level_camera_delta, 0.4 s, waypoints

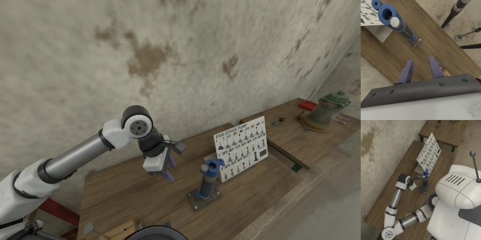R -32 392 219, 32 95 -4, -13 0 -99, 40. Base. Camera 735, 0 61 79, 100 0 0

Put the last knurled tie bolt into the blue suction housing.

R364517434500493501503 B500500500
